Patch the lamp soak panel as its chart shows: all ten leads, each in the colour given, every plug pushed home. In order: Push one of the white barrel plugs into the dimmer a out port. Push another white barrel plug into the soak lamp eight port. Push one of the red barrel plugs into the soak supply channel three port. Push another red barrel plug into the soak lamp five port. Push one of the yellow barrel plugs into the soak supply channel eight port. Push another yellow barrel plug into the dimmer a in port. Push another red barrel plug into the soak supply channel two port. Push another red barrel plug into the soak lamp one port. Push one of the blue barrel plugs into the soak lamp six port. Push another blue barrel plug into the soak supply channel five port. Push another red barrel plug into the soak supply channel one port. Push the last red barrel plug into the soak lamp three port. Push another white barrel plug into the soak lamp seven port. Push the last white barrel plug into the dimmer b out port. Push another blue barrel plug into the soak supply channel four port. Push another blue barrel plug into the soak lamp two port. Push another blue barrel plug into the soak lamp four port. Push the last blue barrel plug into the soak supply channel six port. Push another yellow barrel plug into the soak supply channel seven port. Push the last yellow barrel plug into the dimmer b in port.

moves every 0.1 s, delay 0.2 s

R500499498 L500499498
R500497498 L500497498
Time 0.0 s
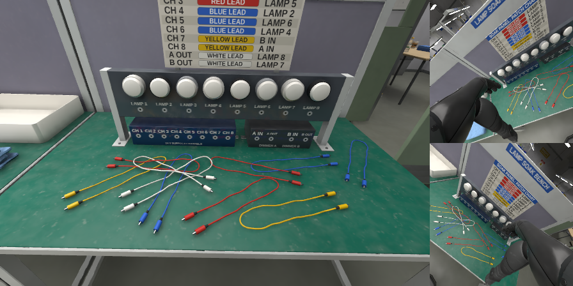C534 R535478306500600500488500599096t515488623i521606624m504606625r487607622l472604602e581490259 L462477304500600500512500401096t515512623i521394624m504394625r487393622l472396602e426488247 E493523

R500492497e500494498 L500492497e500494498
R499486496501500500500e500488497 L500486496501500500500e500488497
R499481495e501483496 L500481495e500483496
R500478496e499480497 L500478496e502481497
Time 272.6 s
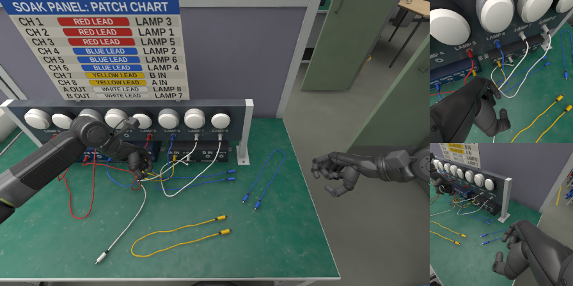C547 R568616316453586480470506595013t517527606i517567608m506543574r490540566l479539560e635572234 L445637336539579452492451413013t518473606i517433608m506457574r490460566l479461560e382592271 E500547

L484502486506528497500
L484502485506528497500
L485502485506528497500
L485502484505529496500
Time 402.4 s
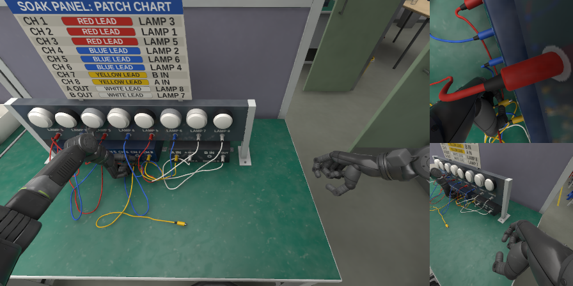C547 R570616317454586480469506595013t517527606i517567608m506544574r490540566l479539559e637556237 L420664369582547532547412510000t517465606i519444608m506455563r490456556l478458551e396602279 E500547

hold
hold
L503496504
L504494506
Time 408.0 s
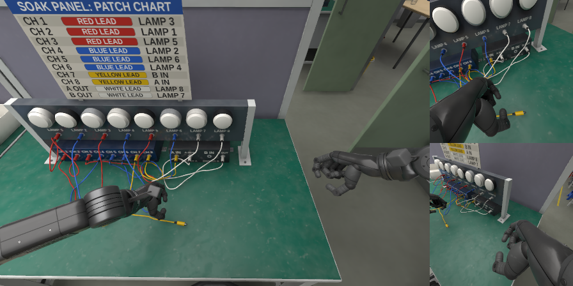C547 R569616317454586480469506595013t517527606i517567608m506544574r490540566l479539559e637556237 L463650315538592490504488401013t517472606i517433608m506457574r490460565l479461559e376594257 E500547

L510532490506513497500
L504526495503506498500
L501515499
hold
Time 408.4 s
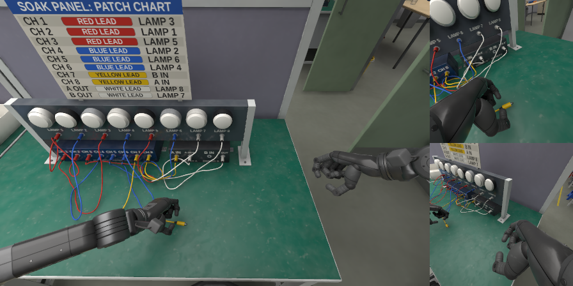C547 R569616317454586480469506595013t517527606i517567608m506544574r490540566l479539559e637556237 L468662309539592491479500402013t517472606i517433608m506457574r490460565l479461559e377598252 E500547

hold
hold
L500509504500500500500
L501517508500501500500e506506507
L501520508e507507507
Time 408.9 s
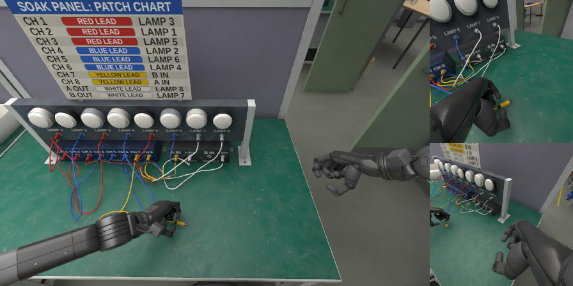C547 R569616317454586480469506595013t517527606i517567608m506544574r490540566l479539559e637556237 L469665309540591491479500402013t517472606i517433608m506457574r490460565l479461559e378600252 E500547

L500517507
L500514503
L500510501
hold
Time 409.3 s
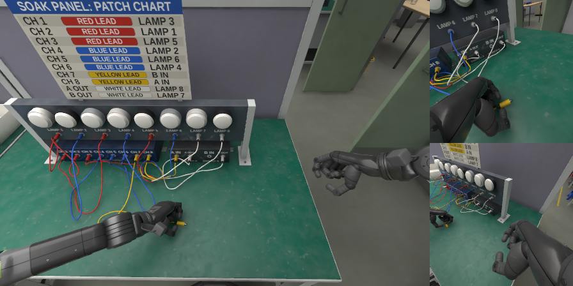C547 R569616317454586480469506595013t517527606i517567608m506544574r490540566l479539559e637556237 L469672312539591491478500402013t517472606i517433608m506457574r490460565l479461559e380602254 E500547

hold
L499503500t500501501
hold
Lt500498501i500502501
Lt500496501i500504501
hold
Lt500496500i501505500
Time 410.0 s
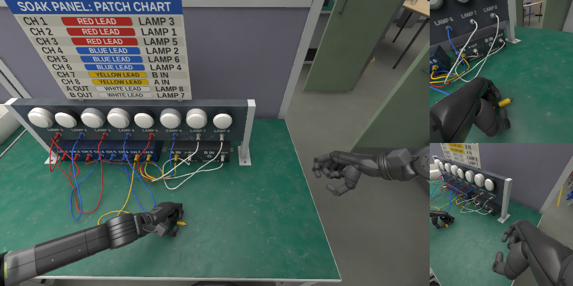C547 R569616317454586480469506595013t517527606i517567608m506544574r490540566l479539559e637556238 L469674313540591491478500402012t518472606i517434607m506457574r490460565l479461559e381604254 E500547

Li501505500
Li500505500
Lt499498501i500504501
Lt499498501i500504501
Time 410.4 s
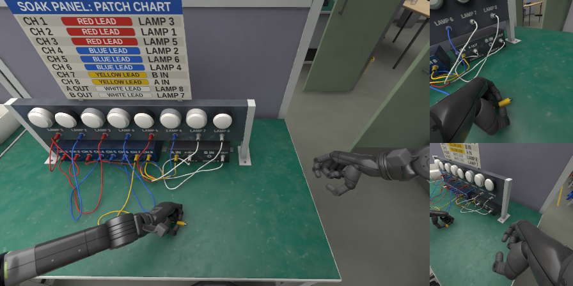C547 R569616317454586480469506595013t517527606i517567608m506544574r490540566l479539559e637556238 L469674313540591491478500402005t518468606i518439607m506457574r490460565l479461559e381604254 E500547

Lt499501500i500501500
Lt500494496i501506496m500500499r500500499l500500499
Lt501486492i503513491m500500497r500500497l501500498
Lt502481490i504517489l501500497
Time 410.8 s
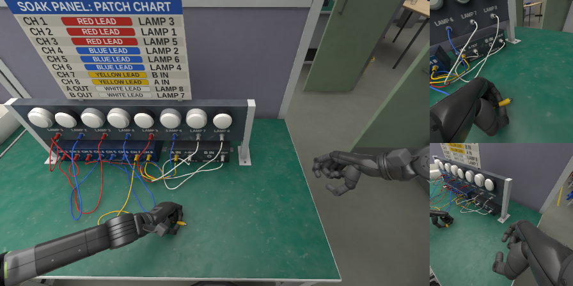C547 R569616317454586480469506595013t517527606i517567608m506544574r490540566l479539559e637556238 L469674313540591492478500402003t518467606i518443608m506457574r490460565l479461559e381604254 E500547

L499501500t502483491m500500497r500500497
L499496500t502482490i504517490m500500497r500500497l501499497
L500490500499499500500m500500497
L501481502498497500500t502483491i504516490m500500497r500500497l500500498
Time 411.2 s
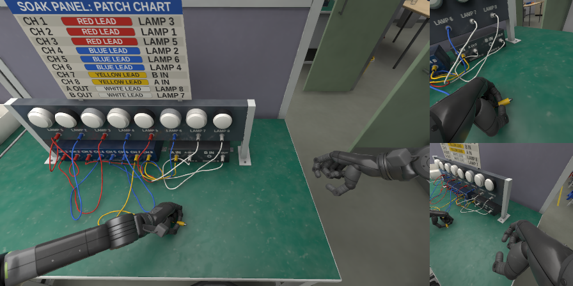C547 R569616317454586480469506595013t517527606i517567608m506544574r490540566l479539559e637556238 L469674313540591491478500402000t518465605i519444606m506457571r490460562l479461556e381604254 E500547

L503474504497494501500t501488494i502512493m500500497l500500498
L506466508493488501500t501492496i502508495m500500497r500499497l500500498
L510461511489482501500m500500497r500499497l500499498
L513463514486478500500t501491495i499509495m500500497e516507524
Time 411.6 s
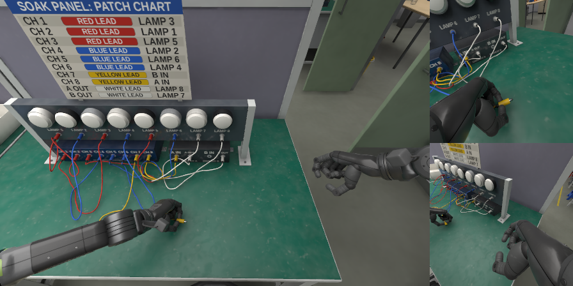C547 R569616317454586480469506595013t517527606i517567608m506544574r490540566l479539559e637556237 L470668313539591491482498402000t518465606i519444607m506456567r490460559l479461554e381602254 E500547

L514469514485476499500t502489494i501511494m500499498r500499499l500499499e521509528
L514475515485476498500t502487493i502512493l500499499
L514480514485476497500t502485491i503514491m500499499r500498499
L514485514486476496500t502483490i503516490l500499500
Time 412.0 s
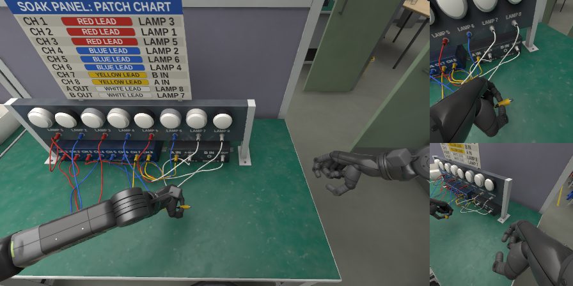C547 R569616317454586480469506595013t517527606i517567608m506544574r490540566l479539559e637556237 L475653318543589487511480403000t518465606i519444607m507456563r490459556l478460551e386605263 E500547

L513490514486476495500t503481489i504517489
L513493514487476493500t502485492i503514492l500499500
L513496514487476492500t501490495i502510494m500499499r499499499l500499499
L514499514488476491500t501492496i501508496
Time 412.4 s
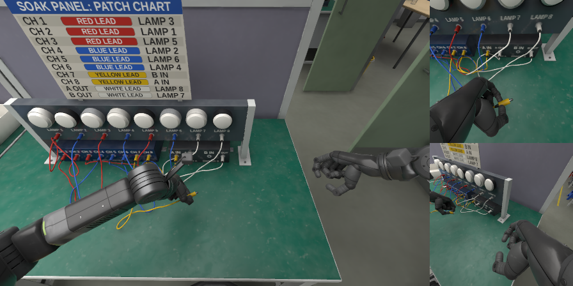C547 R569616317454586480469506595013t517527606i517567608m506544574r490540566l479539559e637556237 L481647323553584485541460418000t518465606i519444607m506455562r490457556l478458551e397610271 E500547

L513501514489476490500i502509495
L513504513490475489500t502489494i502511494m500500501l501501500
L513505514492475489500t502487492i503512492r500501501l501501501e520511498
L514508514493475488500t502485491i503514491m500501501e519512496
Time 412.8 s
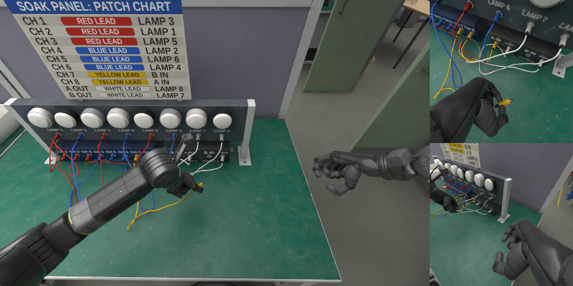C547 R569616317454586480469506595013t517527606i517567608m506544574r490540566l479539559e637556237 L487646329567574492558441444001t518465606i519444608m506454561r489456555l478457550e407615274 E500547

L514510514494476487500t502483490i503516489
L514513514494476486500t502485492i503514491
L513514515496476486500t502483491i503516490
L513516519497477486500t502485492i502514491
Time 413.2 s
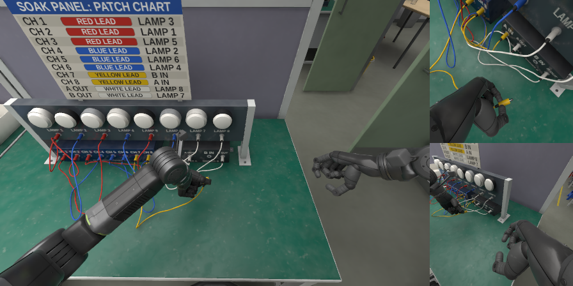C547 R569616317454586480469506595013t517527606i517567608m506544574r490540566l479539559e637556237 L493648335577563508562428470000t518465605i519444607m506455563r490457556l478458551e416620273 E500547

L512516524499479487500t502483490i503516489
L508512525500485491500t503481489i503517488
L504508522500492495500t502480488i503519487
L501503514
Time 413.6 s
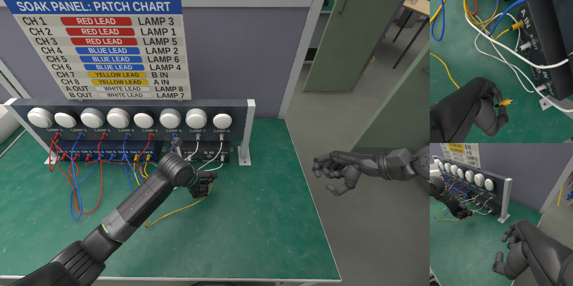C547 R569616317454586480469506595013t517527606i517567608m506544574r490540566l479539559e637556237 L500654345582547533551414495000t518465606i520444607m506455563r490457556l478458551e425626268 E500547

L499500505500499500500t502482489i504518488
Lt501486493i502514492m500499499r500499499l500500499
Lt501490495i502510495l500499499
hold
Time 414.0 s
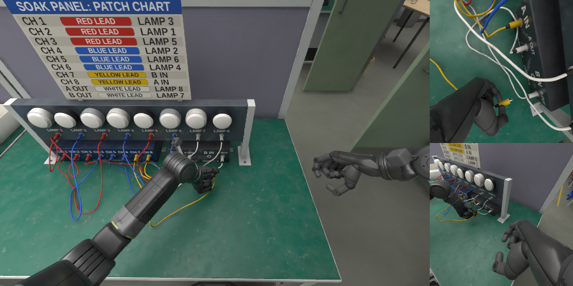C547 R569616317454586480469506595013t517527606i517567608m506544574r490540566l479539559e636556237 L501657351581543539547412499000t518465606i519444608m506455563r490457556l478458551e428626269 E500547

Lt501490495
Ll501501501
hold
hold
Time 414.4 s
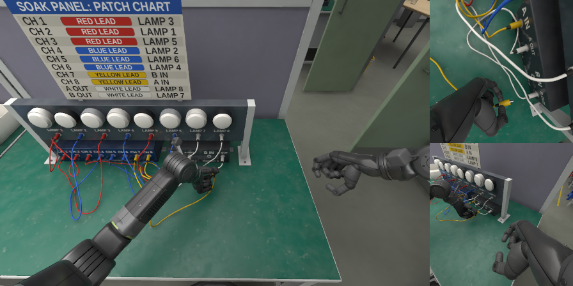C547 R569616317454586480469506595013t517527606i517567608m506544574r490540566l479539559e637556237 L501657351581543540547412499001t517465606i521444608m506454562r490456555l478457550e429626270 E500547

L501499507
L502500515e505494512
L502500521e507492516
L501500523e508491516
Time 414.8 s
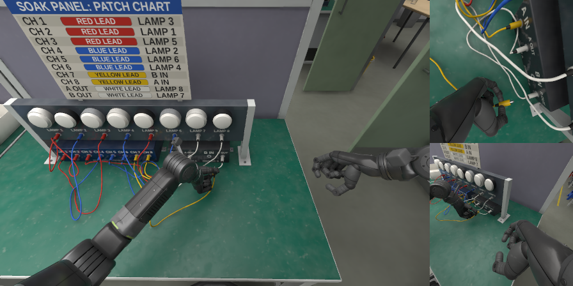C547 R569616317454586480469506595013t517527606i517567608m506544574r490540566l479539559e637556237 L501657351581543539547412499001t517465606i521444608m506454562r490456555l478458551e429626270 E500547

L500500524e509491516
L497501523
L492505518
L488509512
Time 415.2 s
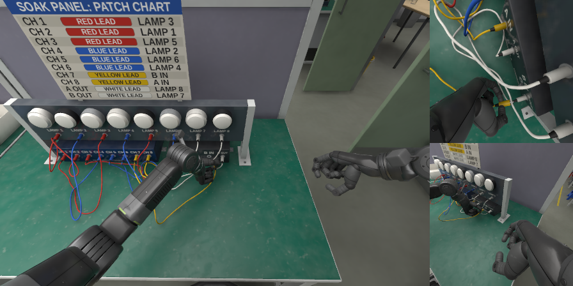C547 R569616317454586480469506595013t517527606i517567608m506544574r490540566l479539559e636556237 L502657360581543539547412499001t517465606i521444608m506454562r490456555l478458551e432622277 E500547

L487512506
L488512502
L491511499
L493507499
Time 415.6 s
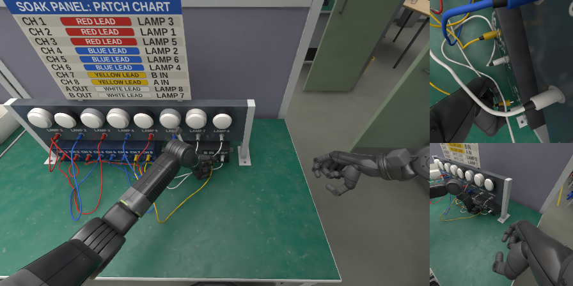C547 R569616317454586480469506595013t517527606i517567608m506544574r490540566l479539559e636556237 L498661367581543539547412499001t517465606i521444608m506454562r490456555l478458551e433621279 E500547

L496504499
hold
hold
hold
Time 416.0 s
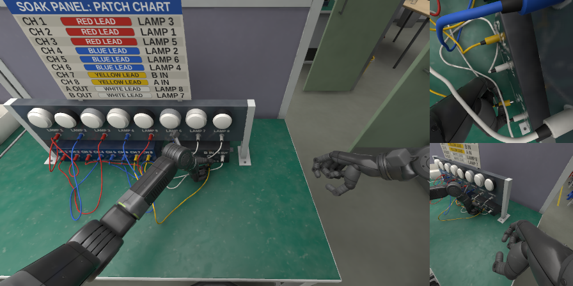C547 R569616317454586480469506595013t517527606i517567608m506544574r490540566l479539559e637556237 L496664367581543539547412499001t517465606i521444608m506454562r490456555l478458551e432621278 E500547

L499498500495498500500
L498498501490497500500
L498497502492498500500
L499499502
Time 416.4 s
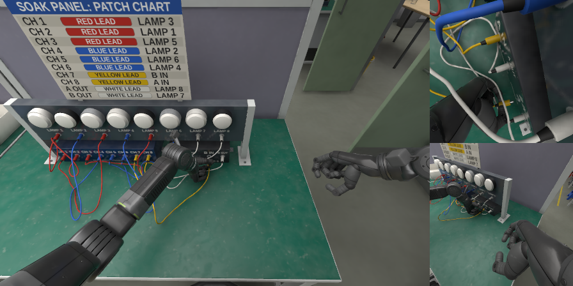C547 R569616317454586480469506595013t517527606i517567608m506544574r490540566l479539559e637556237 L496664367581544539548412502001t517465606i521444608m506454562r490456555l478458551e432621279 E500547

L499499503
L499499502
L499499501
hold
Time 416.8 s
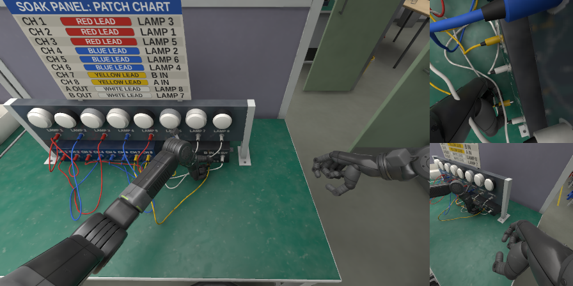C547 R569616317454586480469506595013t517527606i517567608m506544574r490540566l479539559e636556237 L495664368580547537548412509001t517465606i521444608m506454562r490456555l478458551e434619282 E500547

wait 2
L500499501
L500499502
L500498503
L499498503
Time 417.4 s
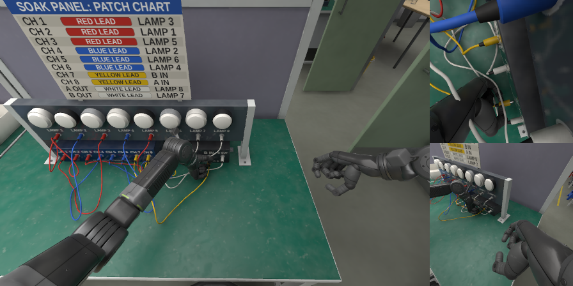C547 R569616317454586480469506595013t517527606i517567608m506544574r490540566l479539559e637556237 L496664369580547537548412509001t517465606i521444608m506454562r490456555l478458551e434619282 E500547

L499497503
L499497503501499500500
L500496504t502489494i500511494m500501501
L500496504501498500500t502487493i500513492
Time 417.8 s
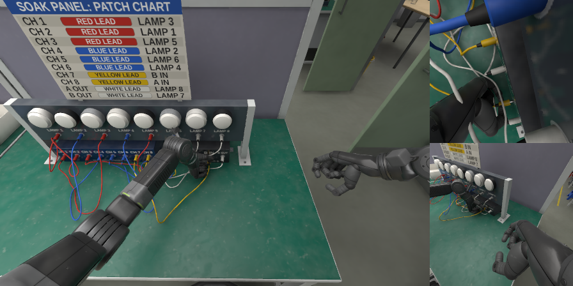C547 R569616317454586480469506595013t517527606i517567608m506544574r490540566l479539559e637556237 L495664370580547537548413509001t516465606i521444608m506454562r490456555l478458551e435618283 E500547

Lt503485491i499515490
Lt504483490i499517488
L500497502t505481489i502519487
Lt505480487i504520486
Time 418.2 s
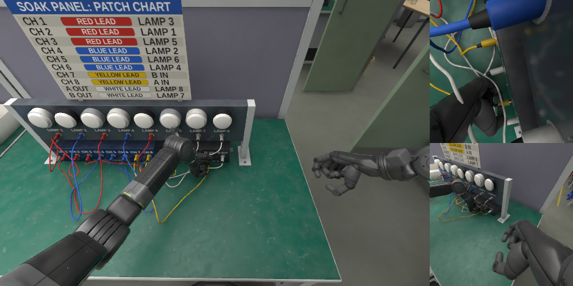C547 R569616317454586480469506595013t517527606i517567608m506544574r490540566l479539559e637556237 L495663371579547540547412509000t515464606i520444608m507455563r490456555l478458551e435618284 E500547

hold
hold
L500499502501499500500
L500499504502497500500
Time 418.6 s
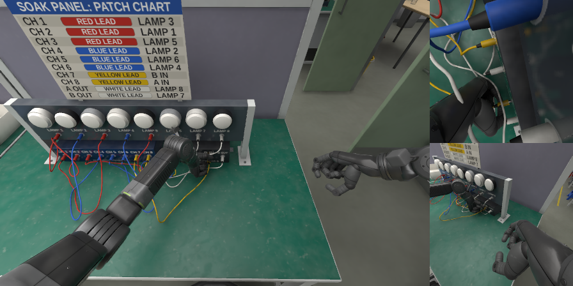C547 R569616317454586480469506595013t517527606i517567608m506544574r490540566l479539559e637556237 L495663371579547540547412509000t515464606i519444608m507455563r490456555l478458551e435618284 E500547

L500498505
L499498507
L499497508
L499497509500500500500
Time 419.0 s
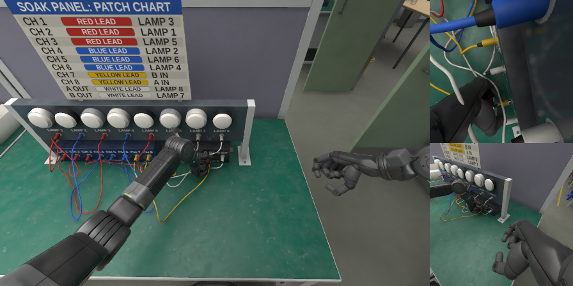C547 R569616317454586480469506595013t517527606i517567608m506544574r490540566l479539559e636556238 L496663372578546542547412509000t515464606i519444608m507455563r490456555l478458551e436618283 E500547

L499497510
L499497511
hold
hold
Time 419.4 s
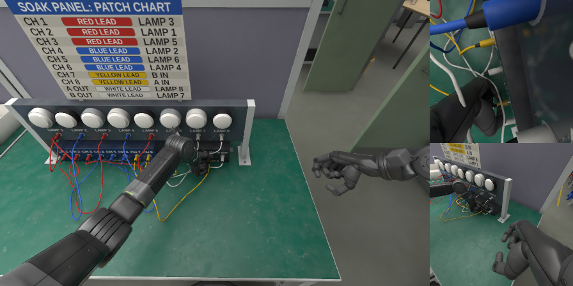C547 R569616317454586480469506595013t517527606i517567608m506544574r490540566l479539559e637556238 L495663374578546542547412509000t514464605i518444608m507455563r490456555l478458551e437618285 E500547

L500497507
hold
L499497506t506480488
L499498503t505486493i503513491m500500503r500502502l500501501
L499499499t504498499i500500497m500501506r500504504l501502506
L500499499t503507501i499491499m500503509r500501506l501502505
